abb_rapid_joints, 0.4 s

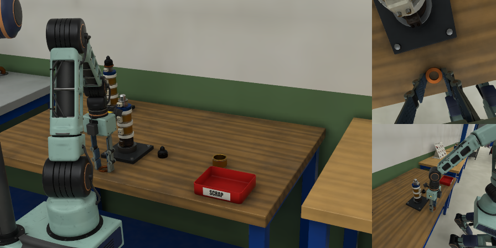R joints -22 17 3 118 -1 45 26, 405 165 22, 0 0 -100, -3 -100 0, 41. Torso joints 218. Base. Camera -904 -821 818, 82 42 -38, 44 -90 -4
MoveAbsJ [-21.6,17.3,2.5,118.0,-1.0,44.7,26.2], vmax, fine, tool0;
g_MoveTo 40.9;
Set_torso [218.0];
Set_base [0.0,0.0,0.0];

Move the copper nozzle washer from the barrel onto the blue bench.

MoveAbsJ [-21.5,17.4,2.5,117.8,-1.0,44.9,26.1], vmax, fine, tool0;
g_MoveTo 57.1;
Set_base [0.0,0.1,0.0];
